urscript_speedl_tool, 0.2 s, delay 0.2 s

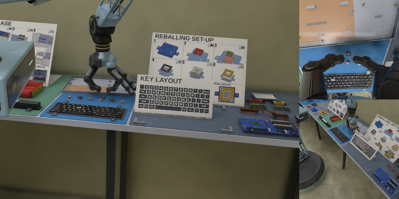R -166 469 1313, 4 100 1, 99 -4 -14, 22, tips 0 -25 158, 30 124 157, 0 20 160, -30 125 157. Camera 501, 2 35 94, 100 -6 0

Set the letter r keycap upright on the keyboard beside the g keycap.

speedl(in_tool([0.000, 0.002, 0.014, 0.02, -0.01, -0.02]), a=5)
rq_move(219)
set_thumb([0.000, 0.000, 0.000])
set_index([0.000, 0.000, 0.000])
set_middle([0.000, 0.000, 0.000])
set_ring([0.000, 0.000, 0.000])
